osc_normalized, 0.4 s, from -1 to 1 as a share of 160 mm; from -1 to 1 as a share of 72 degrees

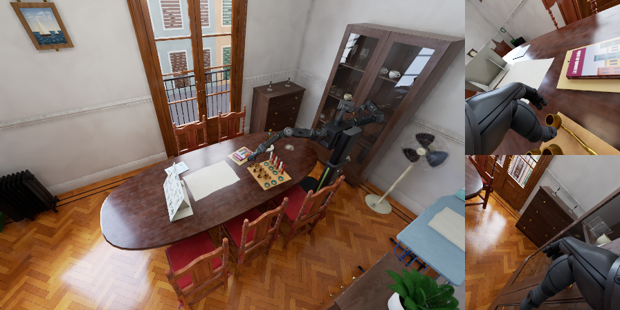R 215 -643 343, 0 0 -100, 100 0 0, 81, tips 13 -10 103, 18 89 104, 3 90 105, -11 90 102, -24 88 86. L 353 789 117, -1 -6 -100, -49 -87 6, 40, tips 13 -13 104, 20 -66 106, 6 -66 105, -9 -33 56, -18 -32 51. Base. Camera -795 1778 1497, 63 -41 -66, -52 -85 3

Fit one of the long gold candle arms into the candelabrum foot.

[0.000, 0.000, 0.000, 0.000, 0.000, 0.000, -1.00, 0.000, 0.000, 0.000, 0.000, 0.000, 0.000, 0.000, 0.000, 0.000, 0.000, 0.000, 0.000, 0.000, 0.000, 0.000, -0.019, 0.041, -0.029, -0.002, -0.003, 0.028, 0.01, 0.000, 0.000, 0.000, 0.000, 0.000, 0.000, 0.000, 0.000, 0.000, 0.000, 0.000, 0.000, 0.000, 0.000, 0.000, 0.000, 0.000, 0.000]
